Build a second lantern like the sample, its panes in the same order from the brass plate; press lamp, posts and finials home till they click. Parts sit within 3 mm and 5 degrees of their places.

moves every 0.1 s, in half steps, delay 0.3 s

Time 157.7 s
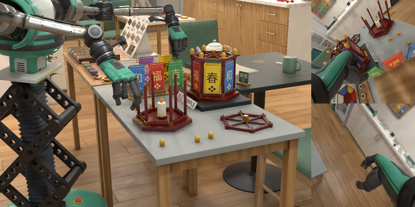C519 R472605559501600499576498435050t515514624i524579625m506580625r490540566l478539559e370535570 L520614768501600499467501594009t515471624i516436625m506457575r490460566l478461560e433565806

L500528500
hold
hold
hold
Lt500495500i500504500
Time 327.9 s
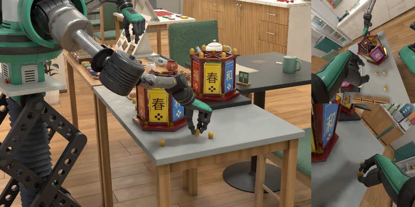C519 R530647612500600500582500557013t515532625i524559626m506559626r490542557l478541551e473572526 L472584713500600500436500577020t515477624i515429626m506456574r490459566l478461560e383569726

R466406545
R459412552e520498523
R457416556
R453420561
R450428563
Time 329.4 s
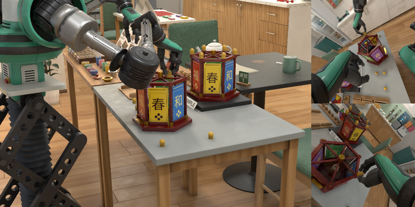C519 R508602642500600500582500557012t515532624i524559625m506559626r490542556l478541551e483575544 L472584713500600500436500577020t515477624i515429626m506456574r490459566l478461560e383569726

hold
R501506501
R504510501
R504510501
R503506500
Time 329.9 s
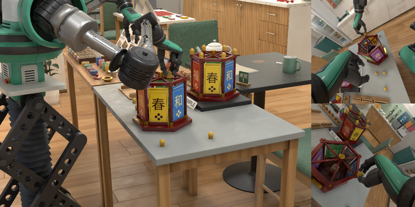C519 R508603642500600500582500557013t516531624i524559625m507559625r490542556l478541551e483575544 L472584713500600500436500577020t515477624i515429626m506456574r490459566l478461560e383569726

R500506500
R500506500
R500508500
R500508500
R499506499
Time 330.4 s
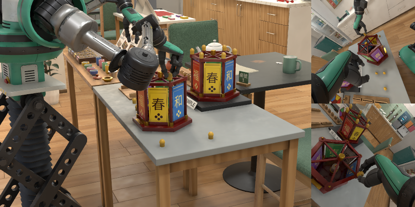C519 R508605642500600500582500557013t516531624i524559625m507559625r490542556l478541551e482575544 L472584713500600500436500577020t515477624i515429626m506456574r490459566l478461560e383569726

hold
hold
hold
R500502500t500506498i500498499m500496498
Rt500499500i500499500m500499500
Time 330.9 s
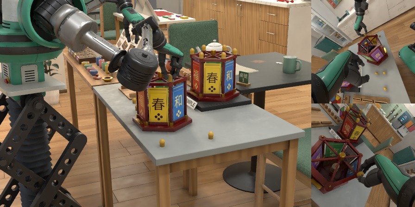C519 R508607642500600500582500557013t516531624i524559625m507559625r490542556l478541551e482576543 L472584713500600500436500577020t515477624i515429626m506456574r490459566l478461560e383569726

Ri500501500m500501500
Rt500499500i500502500m500502500
R500498500t500499500i500503500m500503500
R500494500t500498500i500503500m500503500
R497488500t500494500i500507500m500508500r500500503l500500502
R497486500t499504500i500497500m500496500r500498510l501498509
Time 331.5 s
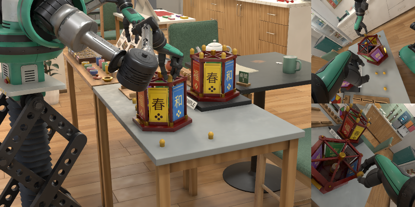C519 R508607642500600500582500557016t516529624i524560625m507560625r490542556l478541551e482576543 L472584713500600500436500577020t515477624i515429626m506456574r490459566l478461560e383569726

R497484500t499507500
R500484500t500507500i500495500m500494500
R500488500t500506500i500495500m500494500
R500492500t500505500i500495500m500494500
Rt500505500i500495500m500494500
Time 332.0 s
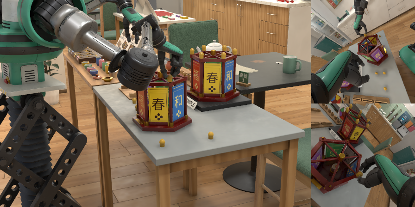C519 R508604642500600500582500557016t515530625i524561625m507560626r490540564l479539558e482575544 L472584713500600500436500577020t515477624i515429626m506456574r490459566l478461560e383569726

Rt500505500i500494500m499495500
Rt500505500i500495500
Rt500501499i499499499m500498499
R500502500t501506497i499498498m500496497r500500499l500500499
R500504500t501508497i499496498m500496497r500500498l500500498
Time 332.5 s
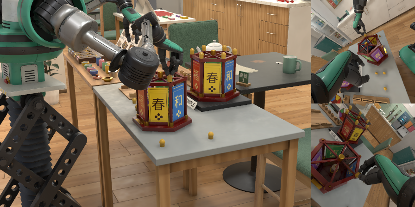C519 R508603642500600500582500557000t515538625i524554626m507552626r490541566l479539560e483575544 L472584713500600500436500577020t515477624i515429626m506456574r490459566l478461560e383569726

R500508500t501509497i499495499m499496498r500500497l500500498
R499512499t500504500i500498500m500499500r500500497l500500497
R499516499t501510497i499495498m500496498
R499522499t501511496m500495498r500501498
R500526500t500507498i499496499m500495499
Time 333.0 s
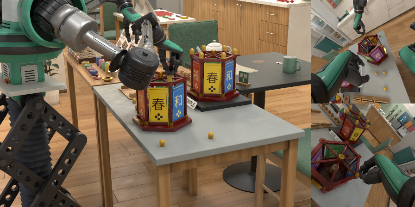C519 R508603642500600500582500557000t515542623i524551625m506550624r490541564l479539558e483575544 L472584713500600500436500577020t515477624i515429626m506456574r490459566l478461560e383569726

R497528500t500506498i499497499
R497530500r500500501
hold
hold
R497512500
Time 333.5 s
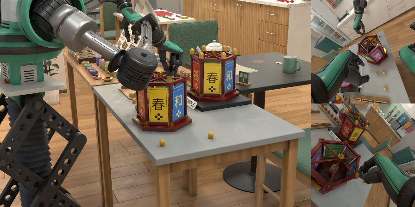C519 R508603642501600501582498557000t516542624i524550625m507549625r490541561l479539556e482575544 L471584713500600500436500577020t515477624i515429626m506456574r490459566l478461560e383569725

R497494500
R501472499m499497499l500500501
R510458493e511478500
R527474482t500501499i500502500m500503499r500499501
R545508469t500490500i501512501m500513500r500500502l501500502
R560544461t499483501i501517501m500515501r500499503l501499502
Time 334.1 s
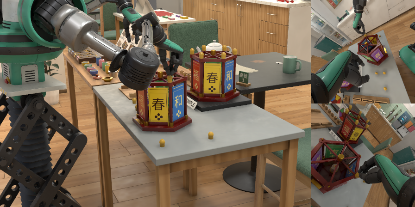C519 R508603642500600500582500557000t516542624i524550625m507549625r490541562l479539556e483575544 L472584713500600500436500577020t515477624i515429626m506456574r490459566l478461560e383569726

R570564457t499483501i500515500m500516501l500500502
R571576455i499509500
R568580455r500500501l500500501
R564584457
R561588459
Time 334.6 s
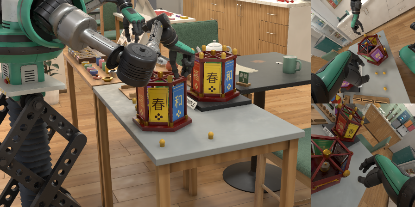C519 R518604635500600500582500557018t515530624i525564626m506563626r490540565l479539558e482571537 L471584713500600500436500577020t515477624i515429626m506456574r490459566l478461560e383569726

R558592462
R554594466
R541586473
R528574483
R514556492
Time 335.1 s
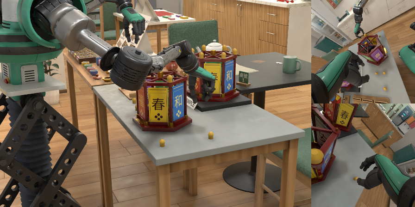C519 R536627623499600500582500557031t515524625i524570626m507570626r490540566l479539560e478572533 L472584713500600500436500577020t515477624i515429626m506456574r490459566l478461560e383569726

R504538499
R500518500
R499506501500500500500
hold
hold
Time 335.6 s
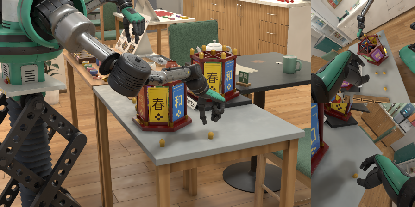C519 R543643619500600500582500557031t515524625i524570626m507570626r490540566l479539560e477577535 L472584713500600500436500577020t515477624i515429626m506456574r490459566l478461560e383569726

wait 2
R504514499
R506530497
R504546499
R501550499499502499500
R499544499e497512511
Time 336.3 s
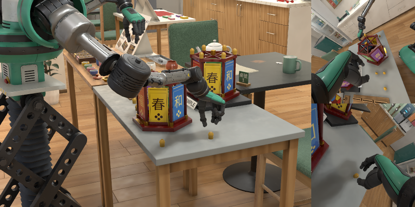C519 R543646619499600500582500557031t515524625i524570626m507570626r490540566l479539560e477578536 L472584713500600500436500577020t515477624i515429626m506456574r490459566l478461560e383569726

R499530499
R501512499501500499500
hold
R500500500
Rt500505500i500496500m500496500
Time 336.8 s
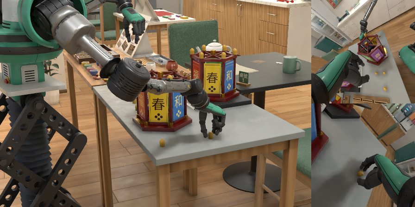C519 R543656619500600500582500557031t515524625i524570626m507570626r490540566l479539560e476581539 L472584713500600500436500577020t515477624i515429626m506456574r490459566l478461560e383569726

Rt500507500i500494500m500494500
Ri500493500m500494500
Rt500505500i500493500m500494500
Rt500504500i500493500m500494500
Rt500505500i500493500m500494500
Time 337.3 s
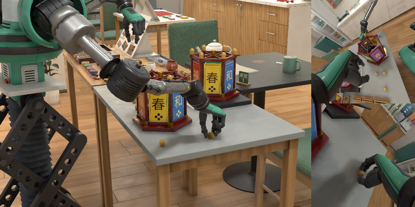C519 R543656619500600500582500557022t515529625i524565626m507565626r490540566l479539560e476582539 L472584713500600500436500577020t515477624i515429626m506456574r490459566l478461560e383569726

Rt500503499i499498499m500498499
Rt501508497i499497498m499497497r500500499l500500499
Rt501513496i499496498m499495497r500500497l501500497
Rt501514496i499494498
Rr500500497l501501497
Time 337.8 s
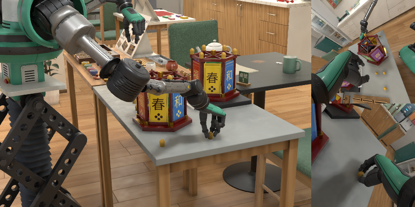C519 R543656619500600500582500557015t515530625i524559626m507561626r490540566l479539560e476582539 L472584713500600500436500577020t515477624i515429626m506456574r490459566l478461560e383569726

Rt501512497m500494498r500500497l501500497
Rl500500498
Rr499500497l500500498
hold
Rr500501497l500501498
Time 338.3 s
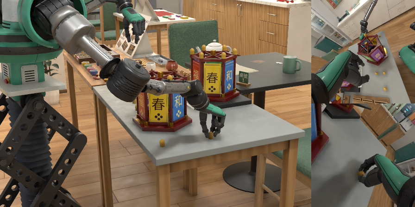C519 R543656619500600500582500557013t515532624i524559626m506561626r491540561l480539555e476582539 L472584713500600500436500577020t515477624i515429626m506456574r490459566l478461560e383569726

R500490500
R500472500
R499446501t501512496r499501499l500501499
R497424506500498500500
R493408516500494500500
R484400532500488500500r500501499l500501499
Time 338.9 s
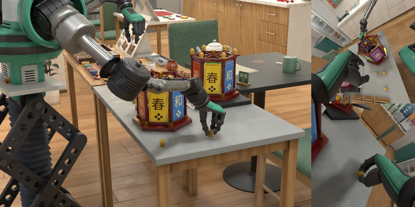C519 R543653619500600500582500557013t515532625i524559626m506561626r490541558l479540552e476581539 L472584713500600500436500577020t515477624i515429626m506456574r490459566l478461560e383569726

R476402547499482501500
R470404558499478501500
R466410565499476501500
R463416571500474500500
R463420573501472501500
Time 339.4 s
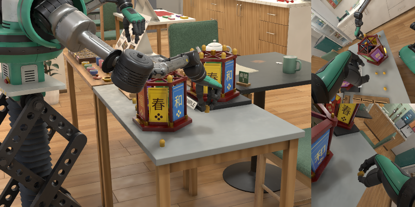C519 R540630626500600500577500564013t515532624i524559626m506561626r490542556l478542551e479575536 L472584713500600500436500577020t515477624i515429626m506456574r490459566l478461560e383569726

R460424576501470501500
R460428579500470500500
R459436580500470500500e525490562
R461448575500472500500
R466466562501476501500
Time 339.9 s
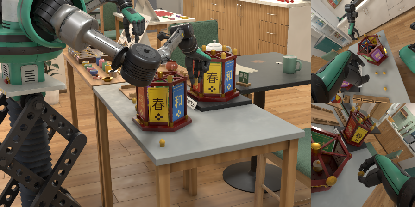C519 R531611642500600500562500579013t515532624i524559626m506561626r490542556l478542551e484573545 L472584713500600500436500577020t515477624i515429626m506456574r490459566l478461560e383569726

R476490544501484501500
R489510520
R497518506500498500500
hold
hold
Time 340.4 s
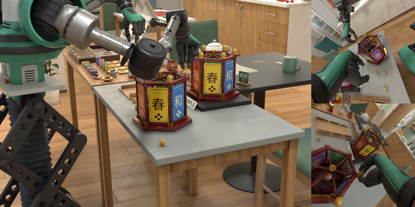C519 R522601660499600500542500591013t515532624i524559626m506561626r490542556l478542551e489572558 L472584713500600500436500577020t515477624i515429626m506456574r490459566l478461560e383569726

hold
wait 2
R501504499
R503508497
R501510499
R500506500
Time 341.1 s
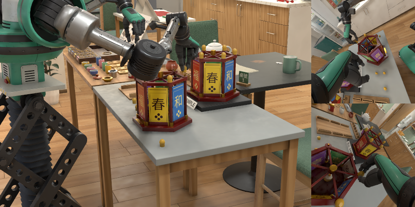C519 R522603660499600500542500591013t515532624i524559626m506561626r490542556l478542551e488573559 L472584713500600500436500577020t515477624i515429626m506456574r490459566l478461560e383569726

R500506500
R500506500
R499508499
R497508500
R500506500
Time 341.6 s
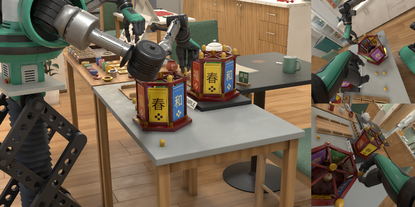C519 R523605660500600500542500591013t515532624i524559626m506561626r490542556l478542551e488573559 L472584713500600500436500577020t515477624i515429626m506456574r490459566l478461560e383569726

hold
R500500500
hold
hold
Rt500511497r500501499
hold
